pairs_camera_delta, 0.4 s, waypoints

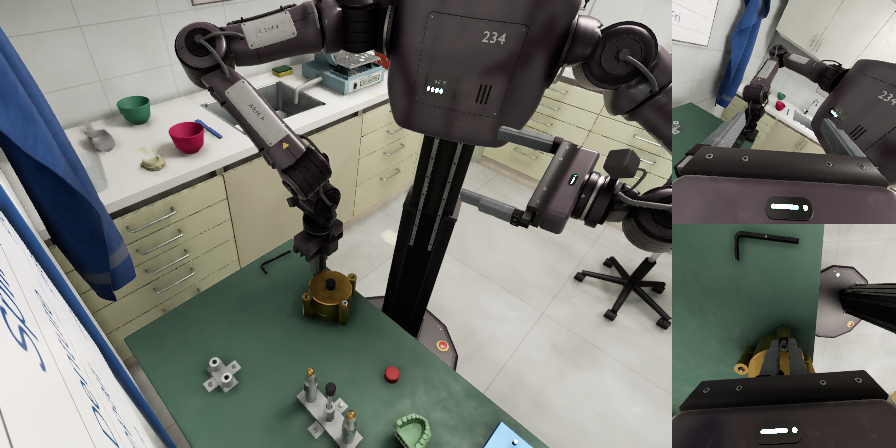R -42 100 897, -4 74 67, 68 -47 57, 12. L 220 -85 547, -78 -39 49, 56 -79 26, 110. Camera 1631, 4 -74 -67

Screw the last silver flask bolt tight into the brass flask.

R: position x=+0 y=-1 z=+0 rotation rx=-2.2 ry=+38.1 rz=+34.2 grip=-12 | L: position x=+0 y=+0 z=+0
